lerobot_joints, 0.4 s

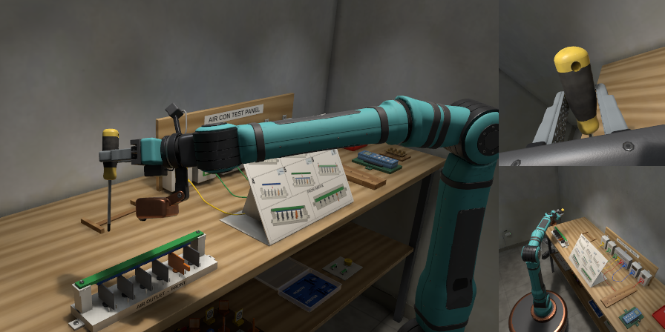R joints -60 -2 100 -77 26 -77, 523 622 306, 80 55 -22, 45 -81 -37, 33. Base. Camera -306 1039 649, 67 -65 -36, -67 -74 6
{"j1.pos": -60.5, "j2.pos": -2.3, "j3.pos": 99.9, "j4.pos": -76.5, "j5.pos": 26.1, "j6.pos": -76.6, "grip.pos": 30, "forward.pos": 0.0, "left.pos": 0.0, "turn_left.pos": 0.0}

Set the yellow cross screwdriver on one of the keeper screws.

{"j1.pos": -68.6, "j2.pos": 3.8, "j3.pos": 100.1, "j4.pos": -102.6, "j5.pos": 35.2, "j6.pos": -70.0, "grip.pos": 21, "forward.pos": -0.1, "left.pos": -0.1, "turn_left.pos": 0.0}
